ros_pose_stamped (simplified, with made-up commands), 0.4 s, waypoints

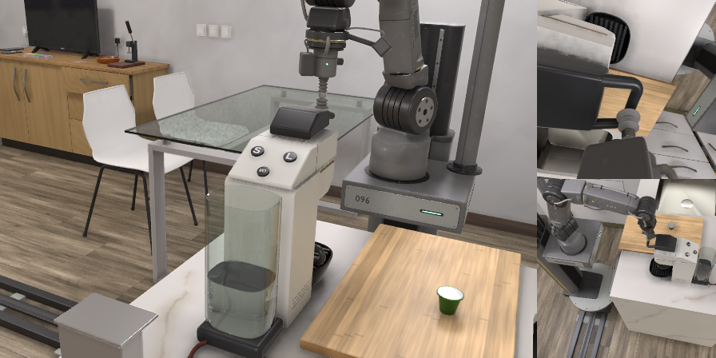R 521 -59 295, 1 0 -100, -87 -49 -1, 40. Camera 1377 226 489, -86 -38 -34, -42 91 4
pose: {position: {x: 0.5214, y: -0.0593, z: 0.2947}, orientation: {x: -0.862, y: 0.507, z: -0.005, w: 0.002}}
gripper: {position: 0.0400}

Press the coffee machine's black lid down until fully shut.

pose: {position: {x: 0.5199, y: -0.0598, z: 0.2687}, orientation: {x: -0.862, y: 0.507, z: -0.004, w: 0.002}}
